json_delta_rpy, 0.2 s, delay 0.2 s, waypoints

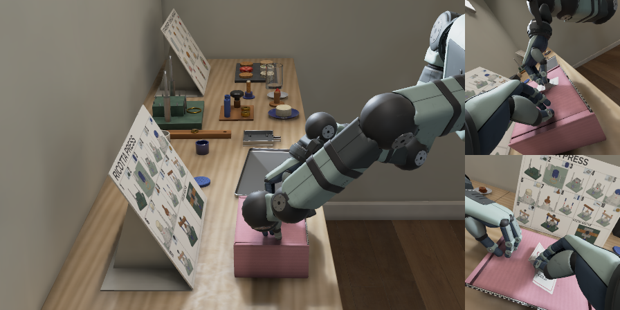R 497 64 959, -2 53 -85, 96 -23 -17, 0, tips 13 38 102, 14 45 104, 3 47 106, -10 41 102. L 506 139 943, -26 -32 -91, -24 93 -27, 6, tips 13 -30 104, 17 -49 105, 4 -49 105, -11 -50 102. Base. Camera 551 1380 1638, 3 -92 -39, -100 -3 -2

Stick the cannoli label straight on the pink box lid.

{"right": {"position": {"x": 0.2, "y": -6.0, "z": 6.0}, "rotation": {"roll": -0.5, "pitch": 0.4, "yaw": -0.3}, "thumb": {"thumb_x": 5.9, "thumb_y": 25.2, "thumb_z": -15.3}, "index": {"index_x": 2.8, "index_y": -14.4, "index_z": -6.8}, "middle": {"middle_x": 1.2, "middle_y": -17.2, "middle_z": -10.2}, "ring": {"ring_x": 0.0, "ring_y": 0.5, "ring_z": 0.0}}, "left": {"position": {"x": -2.2, "y": 5.9, "z": -12.0}, "rotation": {"roll": 1.1, "pitch": 1.5, "yaw": 0.7}, "thumb": {"thumb_x": -0.2, "thumb_y": 0.0, "thumb_z": -0.1}, "index": {"index_x": -0.1, "index_y": 0.5, "index_z": -0.5}, "middle": {"middle_x": 0.1, "middle_y": -0.6, "middle_z": 0.0}, "ring": {"ring_x": -0.8, "ring_y": 4.8, "ring_z": -0.7}}, "base": {"forward": -0.5, "left": 0.0, "turn_left": 0.0}}
